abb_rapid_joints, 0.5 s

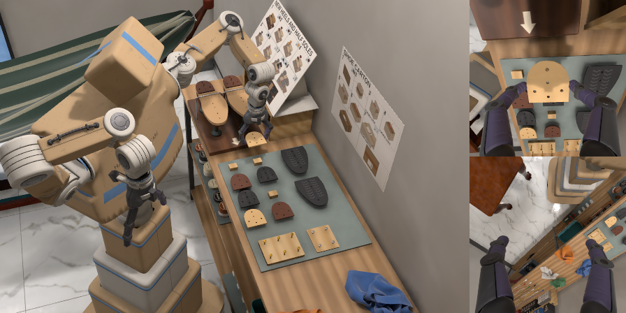R joints 161 30 -118 115 -77 58 77, 280 -238 500, 0 0 -100, 0 100 0, 126, tips 0 -74 146, 0 74 147. L joints 72 95 -98 120 -65 -12 -19, 195 502 130, 1 0 -100, 67 74 1, 67, tips 0 43 146, 0 -41 147. Torso joints 593. Base. Camera 897 -883 1619, -35 61 -72, 86 51 1
T_ROB_R: MoveAbsJ [160.6,29.6,-117.6,115.2,-77.3,58.1,76.8], vmax, fine, tool0;
T_ROB_R: g_MoveTo 126.1;
T_ROB_R: Set_thumb [0.0,-74.4,146.1];
T_ROB_R: Set_index [0.0,73.7,146.7];
T_ROB_L: MoveAbsJ [71.6,94.6,-98.1,120.0,-65.3,-12.2,-19.5], vmax, fine, tool0;
T_ROB_L: g_MoveTo 67.2;
T_ROB_L: Set_thumb [0.0,42.6,145.6];
T_ROB_L: Set_index [0.0,-41.2,147.0];
Set_torso [593.5];
Set_base [0.0,0.0,0.0];

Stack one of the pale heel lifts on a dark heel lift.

T_ROB_R: MoveAbsJ [160.3,29.7,-117.6,115.3,-77.2,57.8,77.0], vmax, fine, tool0;
T_ROB_R: Set_index [0.0,73.6,146.8];
T_ROB_L: MoveAbsJ [74.1,119.6,-96.7,127.4,-68.2,-5.8,-35.6], vmax, fine, tool0;
T_ROB_L: g_MoveTo 52.3;
T_ROB_L: Set_thumb [0.0,38.1,145.2];
T_ROB_L: Set_index [0.0,-35.1,146.7];
Set_torso [594.9];
